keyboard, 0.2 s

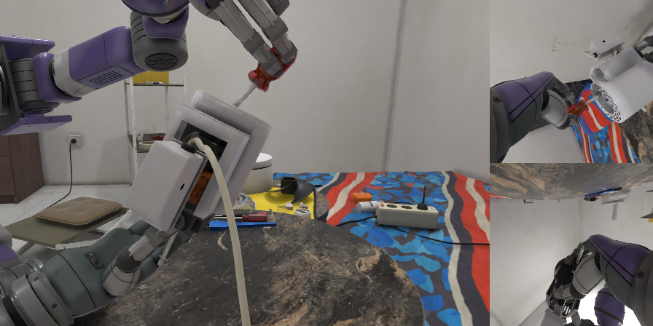R -60 135 342, 72 -70 2, 22 26 94, 76, tips 23 4 124, 21 95 125, 4 94 125, -13 93 122. L 24 -26 362, 64 68 35, -29 -20 93, 20, tips 15 -30 124, 23 -64 125, 7 -64 125, -10 -43 55. Camera 375, 0 23 97, 100 -2 0

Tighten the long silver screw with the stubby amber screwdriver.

R> x15 L> a9 r3 w2 i2 q6 l7 x15
